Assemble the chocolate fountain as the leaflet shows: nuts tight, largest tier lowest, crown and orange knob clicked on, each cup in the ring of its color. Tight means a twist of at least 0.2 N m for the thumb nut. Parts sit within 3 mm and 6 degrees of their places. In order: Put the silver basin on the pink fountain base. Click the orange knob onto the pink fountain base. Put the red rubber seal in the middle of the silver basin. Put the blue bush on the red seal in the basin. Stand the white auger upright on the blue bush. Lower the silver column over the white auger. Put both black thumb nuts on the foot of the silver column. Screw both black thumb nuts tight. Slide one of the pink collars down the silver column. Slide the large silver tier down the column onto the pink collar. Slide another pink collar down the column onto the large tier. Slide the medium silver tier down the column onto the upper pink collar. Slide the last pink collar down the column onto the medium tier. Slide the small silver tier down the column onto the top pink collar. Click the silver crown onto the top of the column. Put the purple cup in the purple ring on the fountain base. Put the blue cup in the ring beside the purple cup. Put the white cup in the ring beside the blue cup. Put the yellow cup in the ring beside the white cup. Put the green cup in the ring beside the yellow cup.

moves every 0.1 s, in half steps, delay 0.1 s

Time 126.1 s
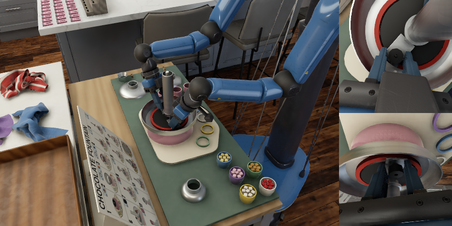C540 R491680478538589473558500581033e537620530 L501680451459589520543500590033e604639454

R501498503502426501500 L500500500499426502500
R499498502502448501467 L500500500499448502467
R500500500500474500500 L502500501502474501500
L500498500500492500500
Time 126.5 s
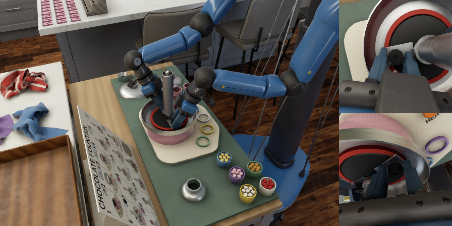C540 R491680478546589495512500599033e530610522 L501680451454589497495500600033e607639457

hold
R502500501499500502500 L501498498500500500500
hold
R502500501500502500500 L501498498500504500500
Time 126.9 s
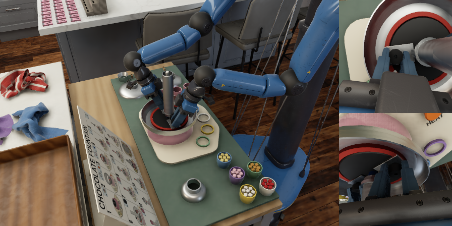C540 R491680478546589495511500599024e530611522 L501680451454589497493500600024e607639457

R502500501500514500500 L501498498500514500500
R500500500500528500500 L501498498500526500500
R500500500500544500500 L501500498500544500500
R500500500500558500500 L500500500500556500500
